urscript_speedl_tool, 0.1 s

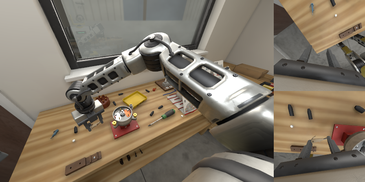R -204 408 254, 0 100 0, 73 0 69, 51. L -430 318 102, 0 100 0, 96 -1 -30, 50. Base. Head -27 38. Camera 505, 0 61 79, 100 0 0

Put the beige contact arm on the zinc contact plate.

speedl(in_tool([-0.009, 0.019, -0.073, 0.00, 0.04, -0.67]), a=5) # right
rq_move(161) # right
speedl(in_tool([0.000, 0.000, 0.000, 0.00, 0.00, 0.00]), a=5) # left
rq_move(139) # left
set_base([0.000, 0.000, 0.00])
set_head([0.00, 0.00])
